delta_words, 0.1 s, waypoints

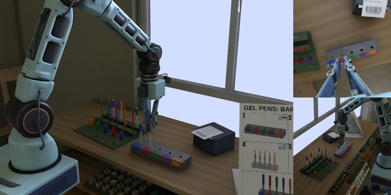R 8 527 1130, 0 100 0, 79 0 -61, 12. Camera 644, 0 34 94, 100 1 0

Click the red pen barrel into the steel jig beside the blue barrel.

R down 13 tipaway 0 close 12
